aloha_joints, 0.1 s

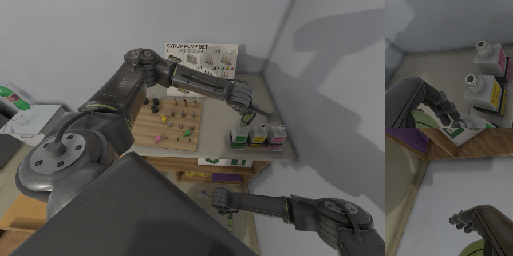R joints 56 2 -126 93 -135 94 -82, 241 -76 686, -36 -56 -75, 91 -4 -40, 96, tips 15 -12 123, 21 106 124, 4 106 125, -13 107 122, -28 104 102. L joints 84 38 -96 109 48 -67 72, 514 97 955, -1 -2 -100, -99 16 1, 10, tips 14 -33 125, 24 -58 126, 6 -58 125, -10 -41 62, -21 -40 56. Torso joints 461. Base. Head 37 53. Camera 82 46 1422, 47 36 -80, 61 -79 0
[1.475, 0.664, -1.674, 1.897, 0.843, -1.168, 1.252, 0.11, 0.014, -0.033, 0.125, 0.024, -0.058, 0.126, 0.006, -0.058, 0.125, -0.010, -0.041, 0.062, -0.021, -0.040, 0.056, 0.984, 0.036, -2.194, 1.619, -2.353, 1.644, -1.438, 1.00, 0.015, -0.012, 0.123, 0.021, 0.106, 0.124, 0.004, 0.106, 0.125, -0.013, 0.107, 0.122, -0.028, 0.104, 0.102, 0.461, 0.000, 0.000, 0.000, 0.653, 0.929]

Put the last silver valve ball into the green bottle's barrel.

[1.490, 0.692, -1.665, 1.919, 0.870, -1.164, 1.220, 0.30, 0.014, -0.026, 0.125, 0.024, -0.069, 0.125, 0.006, -0.068, 0.125, -0.010, -0.041, 0.064, -0.021, -0.039, 0.058, 0.984, 0.036, -2.194, 1.619, -2.353, 1.644, -1.438, 1.00, 0.015, -0.012, 0.123, 0.021, 0.106, 0.124, 0.004, 0.106, 0.125, -0.013, 0.107, 0.122, -0.028, 0.104, 0.102, 0.461, 0.000, 0.000, 0.000, 0.652, 0.929]
